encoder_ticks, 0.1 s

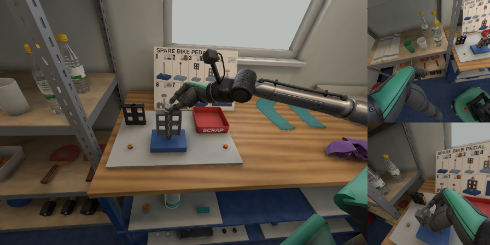R joints 94 88 -86 126 71 -34 84, 514 -216 1023, 23 72 -66, 95 -32 -1, 8, tips 15 31 124, 15 65 126, 7 44 64, -10 41 57, -22 41 52. L joints 92 71 -34 96 103 -115 32, 401 345 1209, -31 -28 -91, -95 13 29, 96, tips 15 12 123, 21 -106 124, 4 -106 125, -13 -107 122, -28 -104 102. Torso joints 227. Base. Head -28 32. Camera 143 -43 1288, 67 -40 -63, -47 -88 7
3118,3049,1067,3487,2860,1664,3006,8,15,31,124,15,65,126,7,44,64,-10,41,57,-22,41,52,3097,2856,1666,3138,3216,738,2414,96,15,12,123,21,-106,124,4,-106,125,-13,-107,122,-28,-104,102,227,0,0,2048,1729,2407

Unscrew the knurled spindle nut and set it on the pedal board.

3117,3040,1071,3448,2992,1682,2849,0,21,74,100,27,13,93,7,45,63,-10,41,57,-21,41,51,3097,2856,1666,3137,3215,738,2414,96,15,12,123,21,-106,124,4,-106,125,-13,-107,122,-28,-104,102,227,0,0,2048,1729,2408
